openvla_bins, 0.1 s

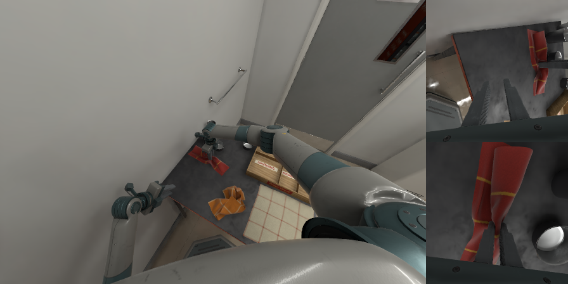R -15 103 973, 0 64 77, 48 -67 56, 10. L -217 247 733, 30 9 95, 46 -89 -6, 28. Base. Head -12 50. Camera 1635, 0 -64 -77

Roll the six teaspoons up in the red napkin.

128 128 128 128 128 128 15 128 128 128 128 128 128 56 128 128 128 128 128
